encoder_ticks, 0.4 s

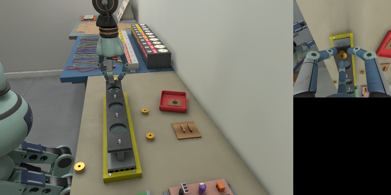R joints 20 9 123 5 38 34, 342 -128 103, 0 -1 -100, 54 -84 1, 33, tips 0 -25 147, 21 12 146, -21 13 146. Torso joints 197. Base. Camera 142 -744 414, 41 75 -52, 88 -47 1
2271,2150,3451,2109,2476,2431,33,0,-25,147,21,12,146,-21,13,146,197,0,0,2048

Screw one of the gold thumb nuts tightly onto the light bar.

2272,2149,3452,2112,2475,1799,33,0,-25,147,21,12,147,-22,13,146,197,0,0,2048
